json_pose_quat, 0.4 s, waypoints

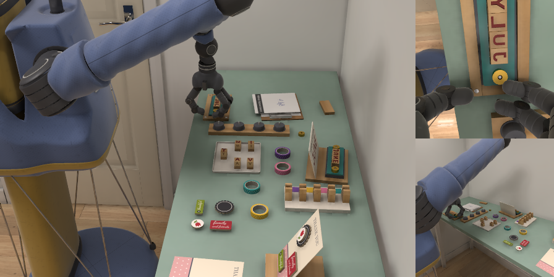R 493 137 22, 0 0 -100, 98 -21 0, 35, tips 0 -27 158, 15 34 162, -15 25 160. Base. Camera 576 -1553 985, -5 84 -53, 100 3 -4
{"arm": {"position": [0.493, 0.137, 0.022], "rotation": [0.001, -0.778, -0.628, 0.001], "gripper": 0.035, "thumb": [0.000, -0.027, 0.158], "index": [0.015, 0.034, 0.162], "middle": [-0.015, 0.025, 0.160]}, "base": [0.000, 0.000, 0.000]}

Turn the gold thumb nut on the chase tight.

{"arm": {"position": [0.512, 0.154, 0.020], "rotation": [0.001, -0.778, -0.628, 0.003], "gripper": 0.030, "index": [0.015, 0.025, 0.160]}, "base": [0.000, 0.000, 0.001]}
